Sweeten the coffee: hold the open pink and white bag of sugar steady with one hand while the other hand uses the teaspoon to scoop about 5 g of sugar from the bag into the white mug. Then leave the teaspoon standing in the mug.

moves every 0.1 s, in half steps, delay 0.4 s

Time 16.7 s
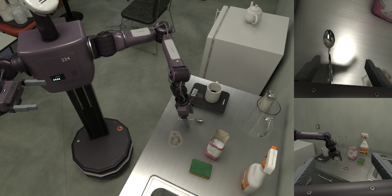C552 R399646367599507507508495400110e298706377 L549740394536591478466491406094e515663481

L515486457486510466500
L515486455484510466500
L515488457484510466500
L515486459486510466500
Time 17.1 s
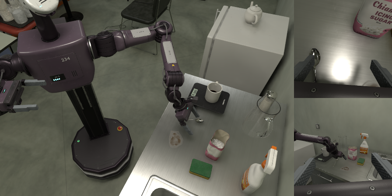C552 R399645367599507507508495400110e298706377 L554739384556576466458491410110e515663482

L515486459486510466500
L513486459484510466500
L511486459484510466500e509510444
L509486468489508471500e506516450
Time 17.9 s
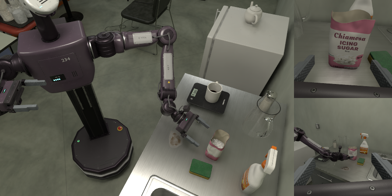C552 R399646367599507507508494400110e298706376 L561734366577533446443498418110e519663469

hold
L502498498
L507498493
L514500487
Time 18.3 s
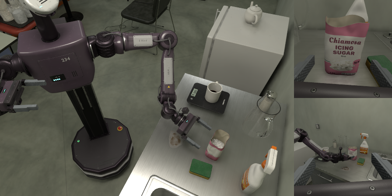C552 R399646367599507507508495400110e298706377 L562733363578526443441500419110e519665465

L522502484
L527504481
L529504479
L529504479
L528504477
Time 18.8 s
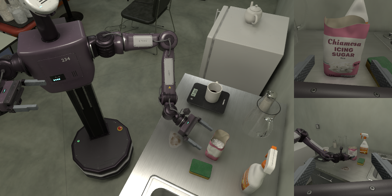C552 R399646367599507507508495400110e298706377 L564733362578526443441500419110e519665463

L527504479
L523502482
L516500487500498500500
L509500494
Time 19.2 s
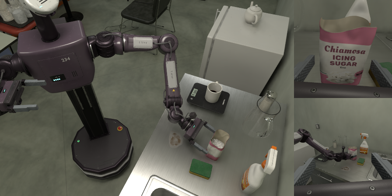C552 R399646367599507507508495400110e298706377 L571735357578526443441500419110e520666459

L502498498
hold
hold
hold
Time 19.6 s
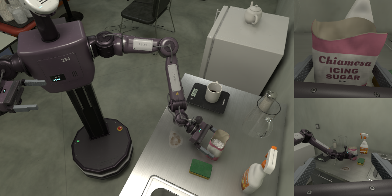C552 R399646366599507507508495400110e298706377 L577736352578526444442500419110e520667454

L498498502500500500471
hold
hold
hold
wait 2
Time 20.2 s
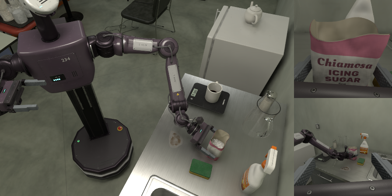C552 R399646367599507507508495400110e298706377 L577736352579526444442500419110e520667453

hold
hold
L496496501500502500494
hold
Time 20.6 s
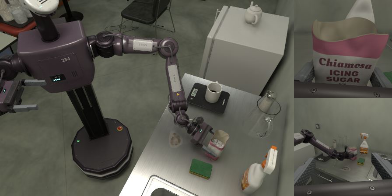C552 R399646367599507507508495400110e298706377 L577736352579526444442500419087e520667453

L496492503
L496484503
L494470503
L489456504498502498500
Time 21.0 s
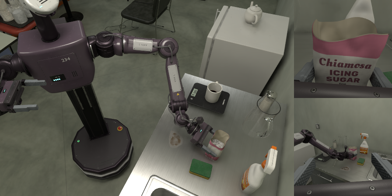C552 R400646367599507507508495400110e298706377 L577736352578526444442500419086e520667453

L461456509498512498500
L428466517498524498500
L411478524498530498500
L407486524498534498500
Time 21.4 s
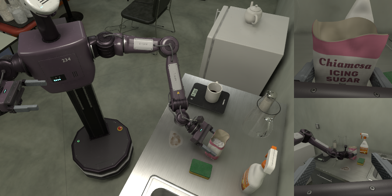C552 R400646366599507507508495400110e298706377 L577734352578527443441500419086e520666455

L406492522498534498500
L406494520498532498500
L404494521498534500500
L402494523498534500500
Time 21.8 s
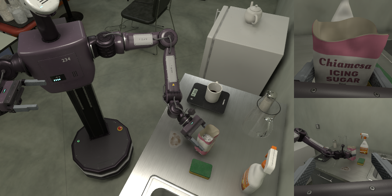C552 R399645367599507507508495400110e298706377 L562729356566527430427500432086e519664467

L403496525498534498500
L403498525500534498500
L403500525500534500500
L403502525498534500500
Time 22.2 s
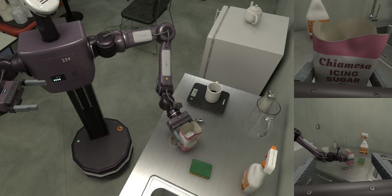C552 R400646366599507507508495400110e298706377 L542729360546527415412500452086e517662477

L416506521498530500500
L438512517498522500500
L463516510498512500500
L483518505
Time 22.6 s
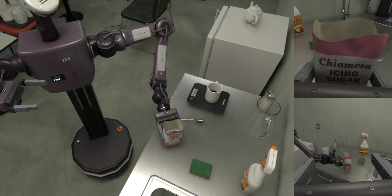C552 R400646367599507507508495400110e298706377 L521730365523527406403500476086e514660484

L494514501
L496506501
L496500503
hold
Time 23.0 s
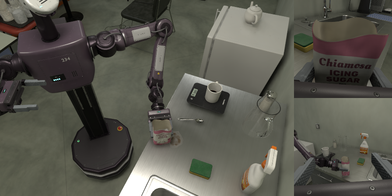C552 R400646366599507507508495400110e298706377 L510734368510526404401500489086e514659484

hold
hold
hold
hold
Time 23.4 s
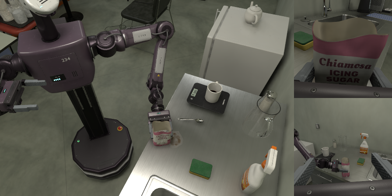C552 R400646366599507507508495400110e298706377 L510736367510526404401500489086e515661481

hold
hold
L496500503502500500524
hold
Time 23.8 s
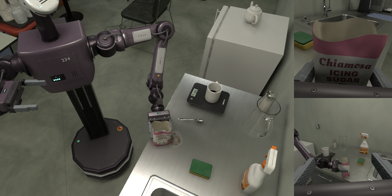C552 R399646367599507507508495400110e298706377 L510736368511525404401500489086e515661481

hold
hold
hold
hold
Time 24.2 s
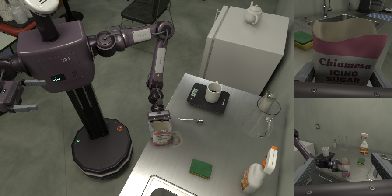C552 R399646367599507507508495400110e298706377 L510736368511526404401500489086e515661481

R498500502
R506506499 L497498509
R518516497 L496496521
R539530489500500502500 L494492538
R558544484501500504500 L493488554
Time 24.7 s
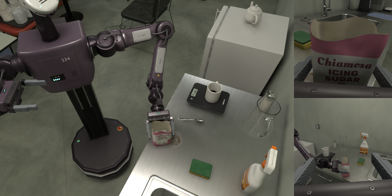C552 R399646367599507507508495400110e298706377 L510736368510526404401500489110e515661481

R568554480501500504500 L493488564
R574558479501500504500 L493488566500500500460
R575560477501500504500e546518486 L505490562505492505460
R575560477501500504500e551520487 L516494556510482510460
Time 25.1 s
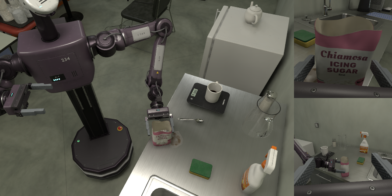C552 R406651364599508508508495400110e300707376 L509735373511526404401500489110e514659485

R574562479501500506500e549518490 L524498545514476512500
R574562481501500506500 L526502532517474513500
R575564485501500504500 L527504526517472515460
R574566491501500504500 L528504524517472517460
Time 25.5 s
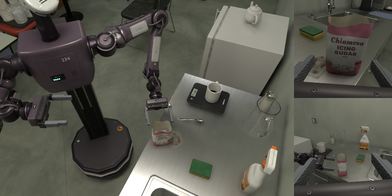C552 R423664360599511508509496400110e307710374 L510733387514530406401497484110e509652494

R571568498501500506500 L528504524517472515460
R570568504501500506500 L528506522519472515460
R567570513501502506500 L528506520519474515460
R566572519501502504500e544524521 L527506518517474515500
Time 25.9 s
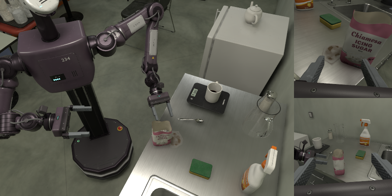C552 R440678356598515509510497401110e318714372 L516734394529543414407490464070e503646501

R563572524501500504500e545524525 L527506518517472515500
R562572528501500506500 L527506516519472515500
R560572532501500506500 L526506512519472515500
R558574533501500506500 L526508510517472515500
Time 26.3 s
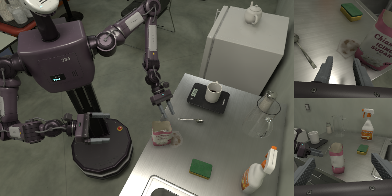C552 R456694358598519509510498401110e327718373 L523736399539558428418485444032e499643504

R558572529501500504500 L528510507517472515500
R557570525501500504500 L528508507519472515500
R554564519e544510519 L527508505519472515500
R549558514 L527510503519472515500
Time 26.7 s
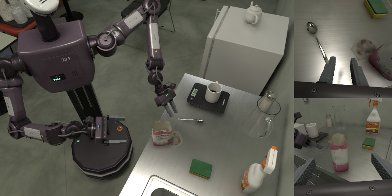C552 R471710364597523510511499401110e336722378 L529738401545571445434485426028e500643504

R542554511 L525510504519472517500
R538548508 L525508504517472517500
R529536505 L523508502517472515500
R517520503 L521508503517474513500
